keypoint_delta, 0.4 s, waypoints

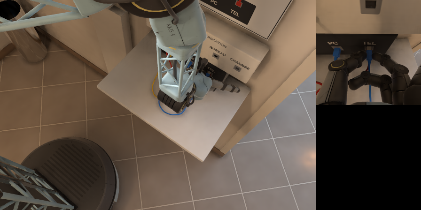R 200 830 513, 49 61 62, 78 2 -63, 10, tips 0 -15 178, 30 126 155, 0 18 176, -30 -26 120. Camera 1780, 2 91 42, 100 -2 0

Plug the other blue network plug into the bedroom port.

R518441471504509488488508501t500508497i500500500m500492498r500500501
